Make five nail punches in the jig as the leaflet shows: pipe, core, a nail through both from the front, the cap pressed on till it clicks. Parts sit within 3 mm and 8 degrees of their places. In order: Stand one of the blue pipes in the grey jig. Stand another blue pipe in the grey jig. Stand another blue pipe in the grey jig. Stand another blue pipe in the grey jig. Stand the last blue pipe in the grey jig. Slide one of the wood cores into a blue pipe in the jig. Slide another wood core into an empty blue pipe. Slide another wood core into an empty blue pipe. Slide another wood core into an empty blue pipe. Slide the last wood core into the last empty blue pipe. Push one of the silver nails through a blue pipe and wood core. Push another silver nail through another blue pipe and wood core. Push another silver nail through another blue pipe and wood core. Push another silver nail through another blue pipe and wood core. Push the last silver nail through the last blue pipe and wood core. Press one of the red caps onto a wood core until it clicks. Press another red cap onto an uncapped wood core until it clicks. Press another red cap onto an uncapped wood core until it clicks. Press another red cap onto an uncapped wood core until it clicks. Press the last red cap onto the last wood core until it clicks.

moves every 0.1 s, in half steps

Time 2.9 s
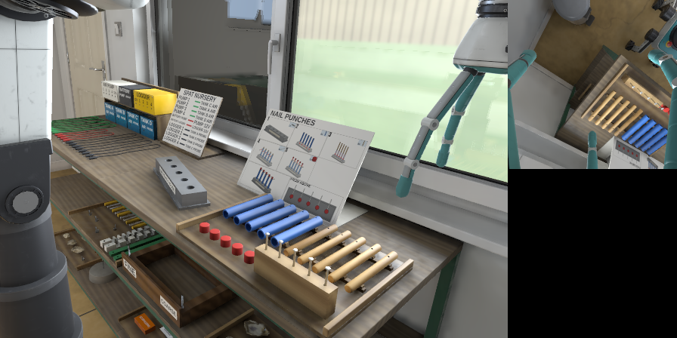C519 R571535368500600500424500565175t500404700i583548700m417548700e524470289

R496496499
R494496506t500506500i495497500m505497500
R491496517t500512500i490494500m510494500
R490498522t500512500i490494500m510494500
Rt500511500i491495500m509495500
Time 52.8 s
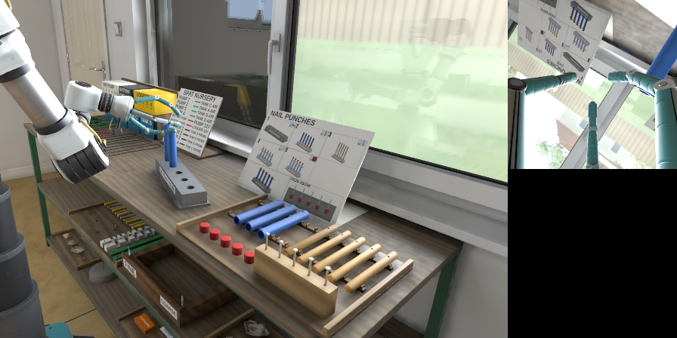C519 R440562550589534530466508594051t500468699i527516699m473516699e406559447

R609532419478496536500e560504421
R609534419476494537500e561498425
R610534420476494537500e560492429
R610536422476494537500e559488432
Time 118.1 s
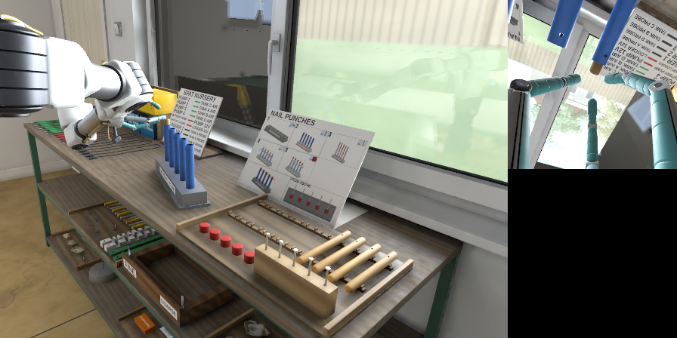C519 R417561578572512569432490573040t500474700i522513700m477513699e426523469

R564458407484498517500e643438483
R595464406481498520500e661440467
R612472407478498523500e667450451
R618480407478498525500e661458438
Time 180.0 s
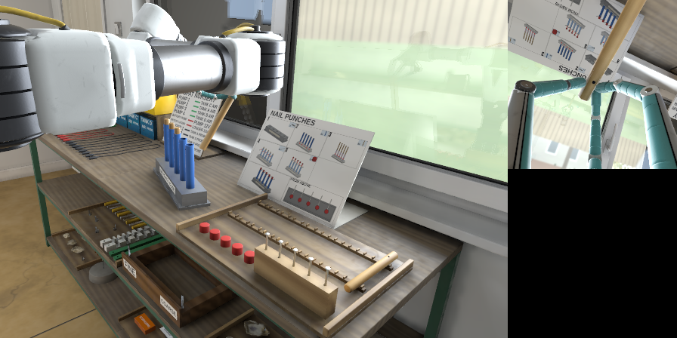C519 R482531523561559553439493579011t500483698i504508696m497509696e496501416

R384450573518508469500e371486585
R382468574518508469500e363494578
R384478573518506471500
R400492562516506476500
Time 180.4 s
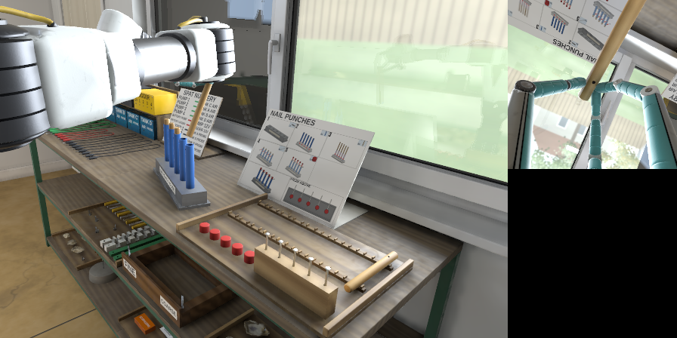C519 R464524535572542554442496581011t500483698i504508696m497509696e474499430

R426506546513504481500
R454512527509502487500
R479510513
R490504503
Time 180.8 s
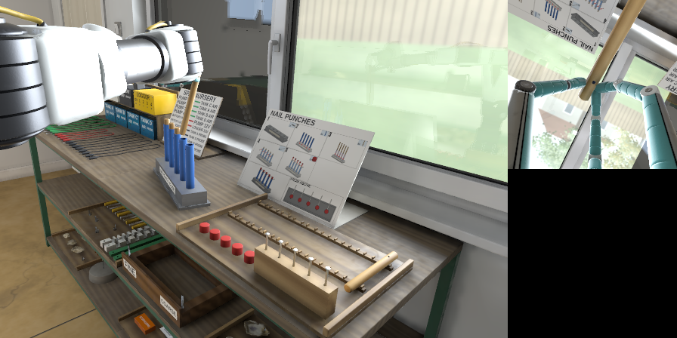C519 R455525542577533555443496582011t500483698i504508696m497509696e461502434

hold
hold
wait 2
R499498496
hold
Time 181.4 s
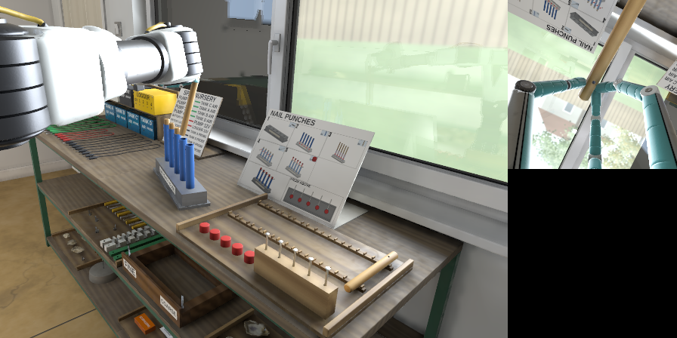C519 R455525542577533555443496582011t500483698i504508696m497509696e461502434

hold
R498498499
hold
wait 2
R498498499502506499500
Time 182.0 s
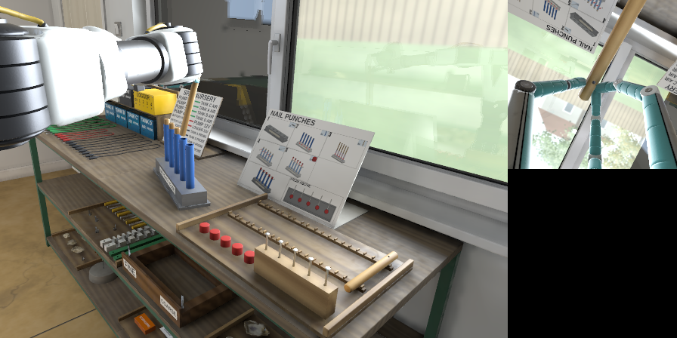C519 R455525542577533555443496582011t500483698i504508696m497509696e461502434

R496500501502512499500
R495504504502518501500
R493504504502518501500
R494506502
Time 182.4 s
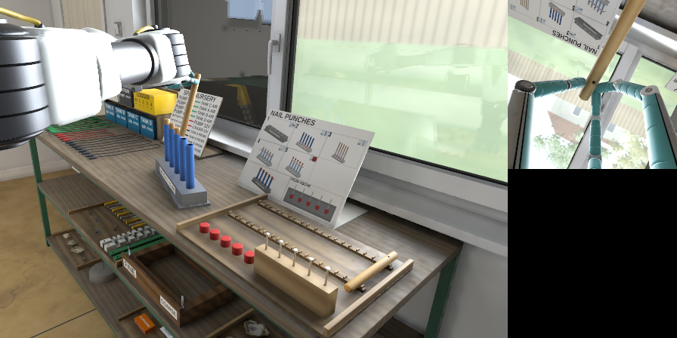C519 R455526542581532548451495587011t500483698i504508696m497509696e454503436

R498508499
R497510497
R499510496
R501508498
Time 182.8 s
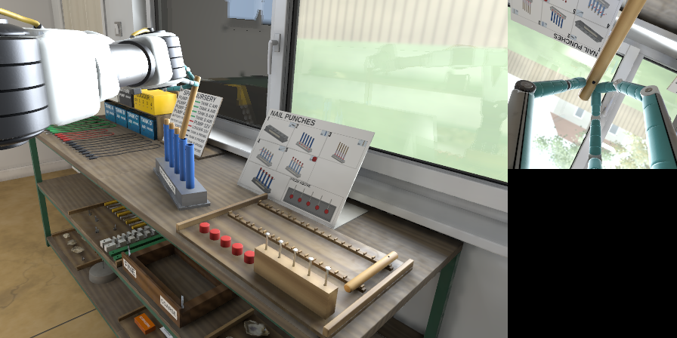C519 R455528542582532547452494588011t500483698i504508696m497509696e452505436

R502504499
R502500499503502495500
R495500497503502491500
R478502488507500483500
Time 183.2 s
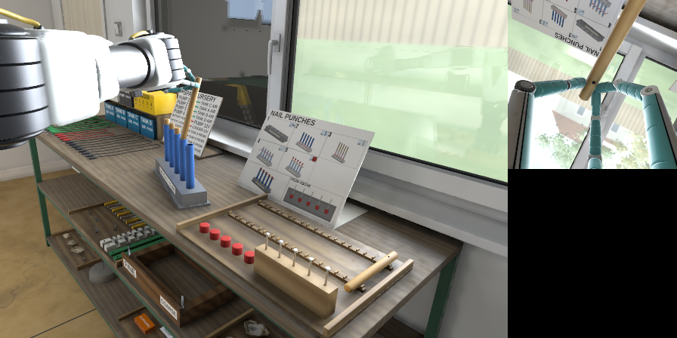C519 R455529542583529547452495588011t500483698i504508696m497509696e452506436

R461504481511500476500
R448510474516500470500e468522504
R446514473516500470500
R458512479512500478500
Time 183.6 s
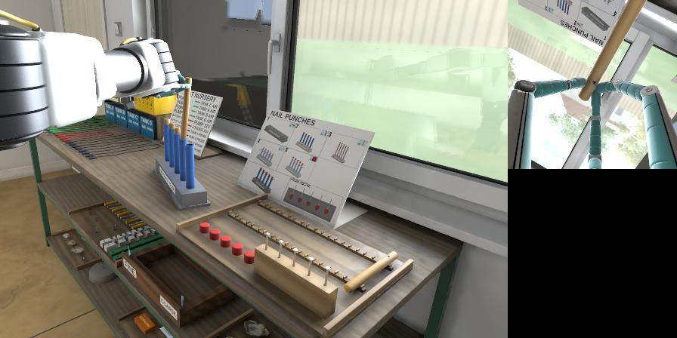C519 R448530539586512549451495587011t500483698i504508696m497509696e448509437

hold
hold
hold
R497496497
hold
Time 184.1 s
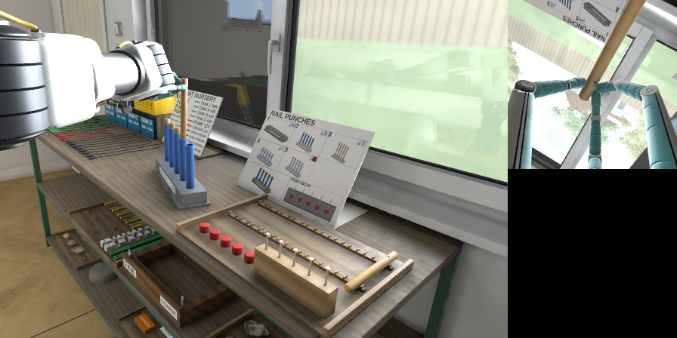C519 R446530538587509549451495587011t500483698i504508696m497509696e446510437

R494506495501500498500
R488524493502500493500
R485550492504500493500
R488574493
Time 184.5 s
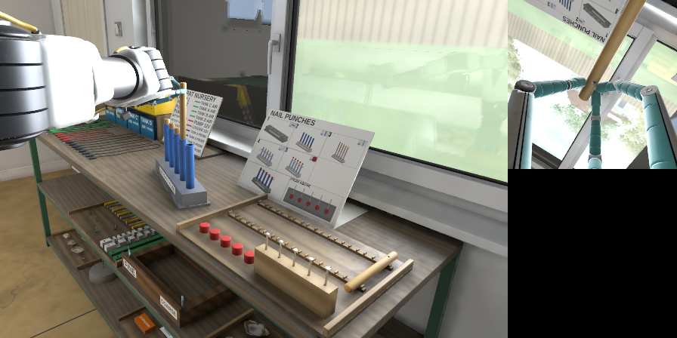C519 R445535537587506549451496587011t500483698i504508696m497509696e445513437

R493594496
R500604500
R505606503e470562492
R506600506
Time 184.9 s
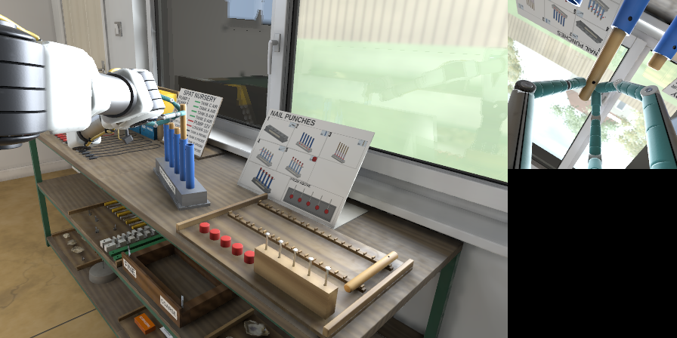C519 R445552538587505549451495587011t500483698i504508696m497509696e441523436

R508584506
R508568506
R505546503
hold
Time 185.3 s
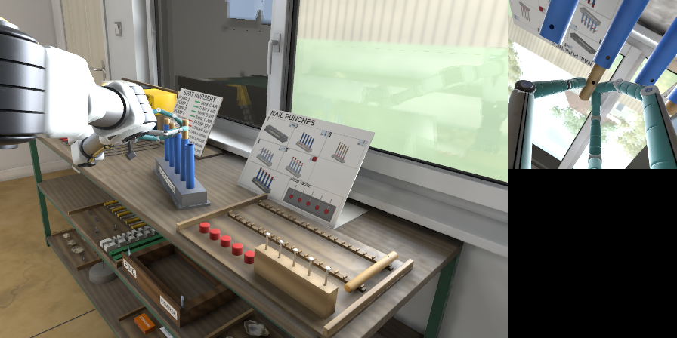C519 R446563539587505549451495587011t500483698i504508696m497509696e437530435

hold
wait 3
R499498498
hold
hold
